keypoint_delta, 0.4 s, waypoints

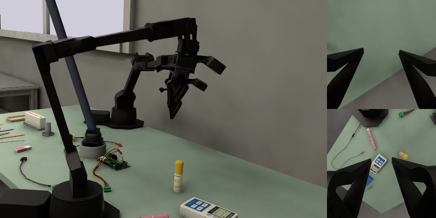R 34 188 893, -12 99 -5, -6 4 100, 38. L 53 304 1291, -4 100 4, 2 -4 100, 66. Camera 483, 1 22 98, 100 -6 0

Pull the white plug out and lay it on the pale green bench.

R473552638469481462439489464 L525474560500500498500498498
